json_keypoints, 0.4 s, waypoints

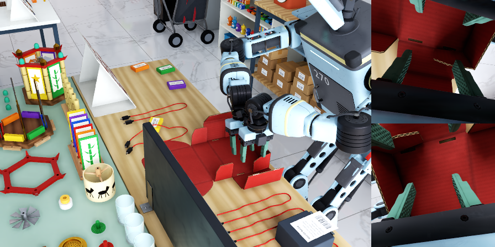R 498 60 53, 1 30 -95, 100 -1 1, 62. L 500 134 79, -1 -1 -100, -100 -1 1, 70. Base. Camera 1136 1113 987, -30 -77 -56, -94 35 1
{"right": {"points": [497.4, 23.0, 167.3, 457.3, 60.0, 52.8, 539.6, 59.1, 53.3]}, "left": {"points": [501.0, 135.0, 198.7, 454.8, 133.8, 79.2, 544.5, 134.8, 78.2]}, "base": [0.0, 0.0, 0.000]}

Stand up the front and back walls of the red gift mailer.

{"right": {"points": [438.2, 13.4, 201.5, 414.4, 50.1, 87.0, 464.3, 49.5, 87.3]}, "left": {"points": [499.5, 135.9, 192.6, 454.5, 135.0, 72.6, 544.3, 136.1, 72.6]}, "base": [-0.1, 0.0, 0.000]}
